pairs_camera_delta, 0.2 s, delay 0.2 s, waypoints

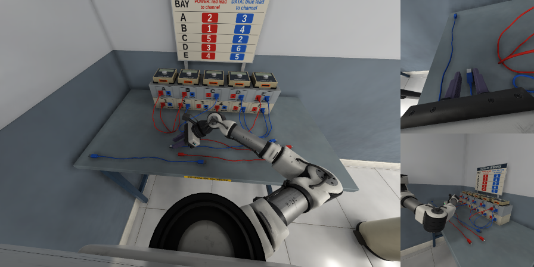R -115 44 624, -81 43 40, -8 -76 64, 28. Base. Head 5 50. Camera 544, 0 -64 -76

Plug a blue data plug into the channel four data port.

position x=+0 y=+5 z=+7 rotation rx=+0.0 ry=+0.4 rz=+0.3 | base forward=+0 left=+0 turn_left=+0.0 | head pan=-0.5 tilt=-0.3
